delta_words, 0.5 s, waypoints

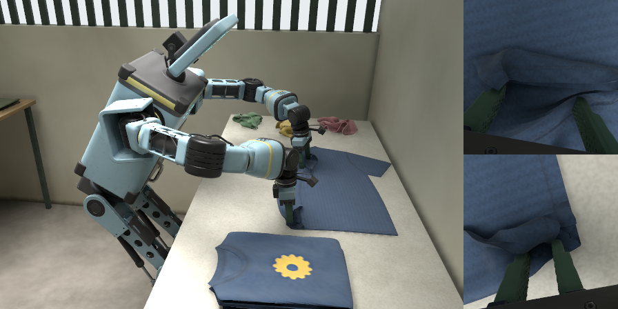R 193 718 1102, 15 99 -2, -14 0 -99, 26. L 313 719 1524, 19 98 -1, -46 8 -88, 76. Base. Camera 1540, 0 41 91, 100 0 0

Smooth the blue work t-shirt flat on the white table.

R left 14 down 2 away 3 tipaway 0 L left 12 down 3 away 7 tipaway 1 tipleft 2 B500500500
